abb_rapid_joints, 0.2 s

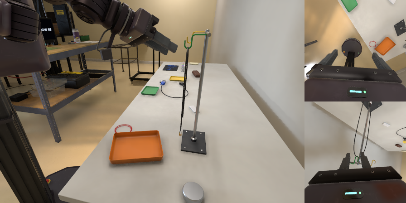R joints 72 140 -67 133 -30 -2 93, 387 -542 403, 83 -24 -50, 11 96 -27, 32. L joints 163 -8 -136 85 -27 76 -162, 441 -53 483, 0 0 -100, 0 -100 0, 110. Torso joints 775. Camera 84 -887 468, 52 73 -44, 81 -59 -1
T_ROB_R: MoveAbsJ [71.7,139.9,-67.3,133.1,-30.1,-1.7,92.7], vmax, fine, tool0;
T_ROB_R: g_MoveTo 31.6;
T_ROB_L: MoveAbsJ [163.1,-7.6,-136.2,85.4,-26.7,75.8,-162.0], vmax, fine, tool0;
T_ROB_L: g_MoveTo 110.0;
Set_torso [775.0];

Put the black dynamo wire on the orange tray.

T_ROB_R: MoveAbsJ [74.5,141.5,-73.0,134.1,-24.1,-3.7,88.6], vmax, fine, tool0;
